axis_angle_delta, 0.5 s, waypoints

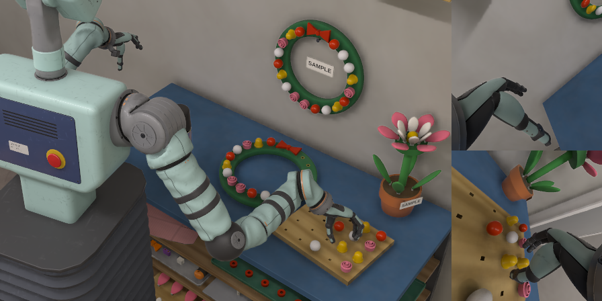R 306 -623 752, -21 -26 -94, 53 -84 11, 46, tips 13 10 105, 20 69 105, 5 69 105. L 570 146 970, 25 -5 -97, -95 16 -26, 81, tips 13 10 103, 18 -89 104, 3 -90 105. Base. Camera -930 -814 2021, 72 31 -63, 39 -92 0

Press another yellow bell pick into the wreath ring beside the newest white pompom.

right position: 0.0 0.0 -2.3; gripper: 3.3; thumb: -0.1 0.7 0.0; index: 0.0 -0.8 0.0; middle: 0.0 -0.8 0.0
left position: 0.1 0.1 -0.1; rotation: -1.00 0.06 0.00 0.1
base: 0.0 0.0 0.0
